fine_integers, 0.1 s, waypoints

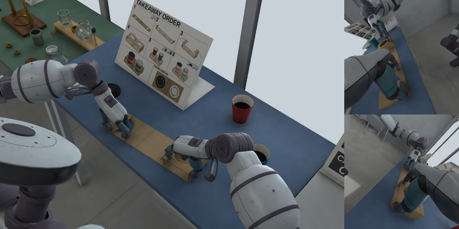R 588 -82 61, 1 20 -98, 0 98 20, 53, tips 21 8 153, 21 108 155, 9 54 93. L 591 214 5, 1 -7 -100, -1 100 -7, 26, tips 24 -26 131, 25 -92 135, 8 -54 93. Base. Camera 9 -501 1067, 54 42 -73, 62 -79 0
58756,-8160,6098,-23,31201,3115,5297,2142,773,15323,2118,10803,15465,856,5417,9260,59098,21401,522,-86,31297,-1108,2605,2395,-2648,13100,2466,-9193,13465,842,-5392,9289,0,0,0

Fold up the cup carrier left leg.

58957,-8218,5043,-36,31308,2760,5115,2142,740,15339,2144,10451,15517,859,5422,9165,59261,22546,397,-85,31321,1170,2892,2395,-2348,13500,2465,-9181,13459,842,-5457,9255,2,-30,1
